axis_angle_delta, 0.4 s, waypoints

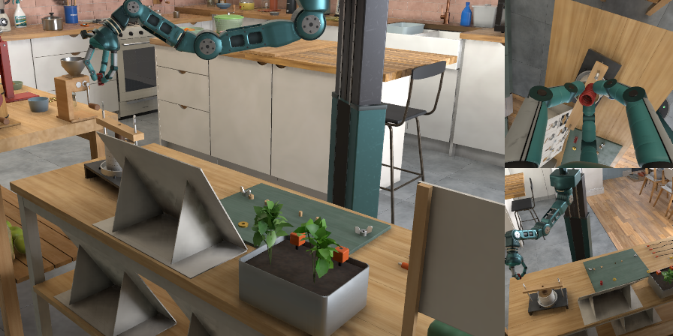R 766 -70 339, 24 4 -97, -92 -30 -24, 16, tips 0 -16 152, 13 8 152, -16 9 152. Base. Camera 778 1880 713, -24 -91 -34, -97 26 0

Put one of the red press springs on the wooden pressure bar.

position: 0.0 0.0 -4.6; gripper: 0.1; thumb: -0.1 0.3 -0.1; index: -1.3 -0.2 -0.5; middle: 1.4 -0.4 -0.6
base: 0.0 0.0 0.0
